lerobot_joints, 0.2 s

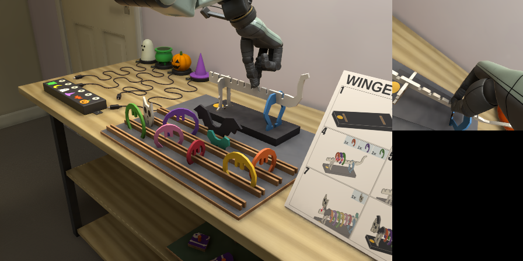R joints -41 37 52 -24 -66 34, 640 397 142, -8 -16 -98, 98 15 -10, 0, tips 16 45 150, 23 56 148, 8 52 87, -14 48 77. Torso joints 778. Base. Camera 108 -402 464, 36 82 -44, 91 -41 -1
{"j1.pos": -40.7, "j2.pos": 36.5, "j3.pos": 51.7, "j4.pos": -24.2, "j5.pos": -66.4, "j6.pos": 34.0, "grip.pos": 0, "thumb_x.pos": 15.9, "thumb_y.pos": 45.1, "thumb_z.pos": 149.6, "index_x.pos": 23.4, "index_y.pos": 56.3, "index_z.pos": 148.4, "middle_x.pos": 8.2, "middle_y.pos": 52.5, "middle_z.pos": 86.6, "ring_x.pos": -13.7, "ring_y.pos": 48.5, "ring_z.pos": 77.0, "t1.pos": 777.5, "forward.pos": 0.0, "left.pos": 0.0, "turn_left.pos": 0.0}

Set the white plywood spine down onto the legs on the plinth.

{"j1.pos": -40.7, "j2.pos": 36.8, "j3.pos": 48.7, "j4.pos": -24.5, "j5.pos": -64.6, "j6.pos": 34.8, "grip.pos": 0, "thumb_x.pos": 20.2, "thumb_y.pos": 57.4, "thumb_z.pos": 146.6, "index_x.pos": 24.2, "index_y.pos": 52.5, "index_z.pos": 146.9, "middle_x.pos": 8.2, "middle_y.pos": 52.4, "middle_z.pos": 86.4, "ring_x.pos": -13.7, "ring_y.pos": 48.5, "ring_z.pos": 76.9, "t1.pos": 776.0, "forward.pos": 0.0, "left.pos": 0.0, "turn_left.pos": 0.0}
